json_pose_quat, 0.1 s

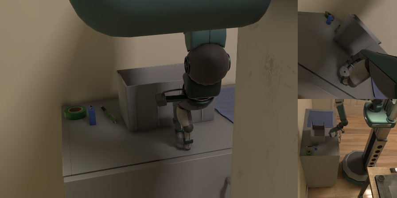R 440 -25 15, 0 0 -100, 99 -10 0, 30, tips 15 24 124, 21 70 125, 4 68 125. Camera -214 204 382, 91 -21 -36, -24 -97 -5
{"arm": {"position": [0.440, -0.025, 0.015], "rotation": [0.000, 0.742, 0.670, -0.001], "gripper": 0.030, "thumb": [0.015, 0.024, 0.124], "index": [0.021, 0.070, 0.125], "middle": [0.004, 0.068, 0.125]}}

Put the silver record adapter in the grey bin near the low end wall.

{"arm": {"position": [0.441, -0.026, 0.041], "rotation": [0.000, 0.742, 0.670, -0.002], "gripper": 0.015, "thumb": [0.016, 0.031, 0.122], "index": [0.021, 0.063, 0.124], "middle": [0.004, 0.065, 0.124]}}
